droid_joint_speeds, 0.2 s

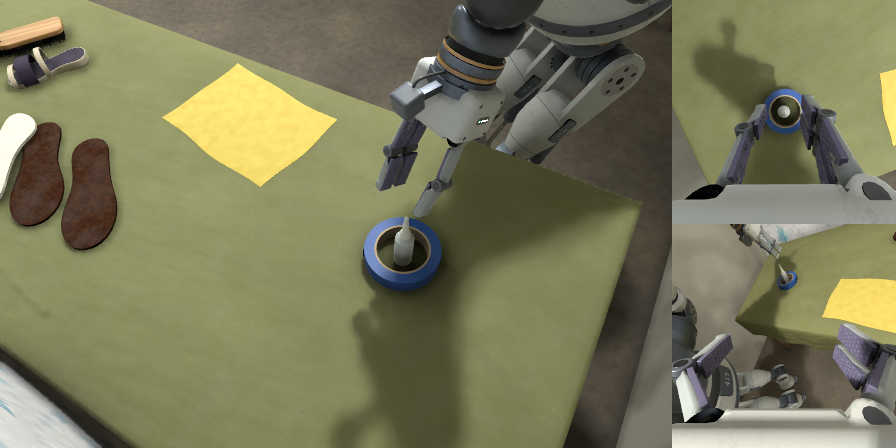R joints 137 68 96 126 137 56 3, 332 -80 299, 8 82 -57, 84 -36 -41, 120. L joints 166 -16 -53 115 -110 47 -61, 426 416 174, 36 15 -92, 39 -92 0, 43. Torso joints 362. Camera 563 736 618, -7 -55 -83, -97 23 -7

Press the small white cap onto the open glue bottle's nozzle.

[0.00, 0.00, 0.00, 0.00, 0.00, 0.00, 0.00, 0.00, 0.08, -0.08, -0.14, -0.10, -0.20, 0.20, 0.19, 0.62, 0.000]
